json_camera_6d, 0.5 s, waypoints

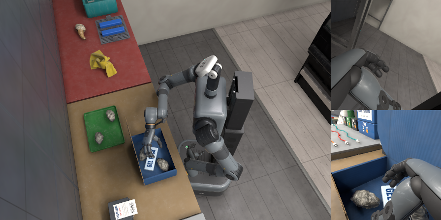R -54 238 1568, 42 80 44, -60 60 -52, 65, tips 17 6 124, 27 87 125, 6 87 124, -13 40 66. L 239 288 1981, 67 -24 70, 70 52 -49, 65, tips 17 -6 124, 27 -87 125, 6 -87 124, -13 -40 67. Base. Camera 2343, -2 -56 -83
{"right": {"position": [-0.054, 0.238, 1.568], "rotation": [0.681, 0.043, -0.731, -0.600, 0.605, -0.524], "gripper": 0.065, "thumb": [0.017, 0.006, 0.124], "index": [0.027, 0.087, 0.125], "middle": [0.006, 0.087, 0.124], "ring": [-0.013, 0.040, 0.066]}, "left": {"position": [0.239, 0.288, 1.981], "rotation": [0.245, -0.818, -0.521, 0.700, 0.521, -0.489], "gripper": 0.065, "thumb": [0.017, -0.006, 0.124], "index": [0.027, -0.087, 0.125], "middle": [0.006, -0.087, 0.124], "ring": [-0.013, -0.040, 0.067]}, "base": [0.000, 0.000, 0.000]}

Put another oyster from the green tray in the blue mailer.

{"right": {"position": [-0.140, 0.075, 1.636], "rotation": [0.520, 0.190, -0.833, -0.807, 0.429, -0.406], "gripper": 0.065, "thumb": [0.017, 0.006, 0.124], "index": [0.027, 0.087, 0.125], "middle": [0.006, 0.088, 0.124], "ring": [-0.013, 0.040, 0.066]}, "left": {"position": [0.239, 0.288, 1.981], "rotation": [0.245, -0.818, -0.520, 0.700, 0.521, -0.489], "gripper": 0.066, "thumb": [0.017, -0.006, 0.124], "index": [0.028, -0.088, 0.125], "middle": [0.006, -0.087, 0.125], "ring": [-0.013, -0.040, 0.066]}, "base": [0.000, 0.000, 0.000]}
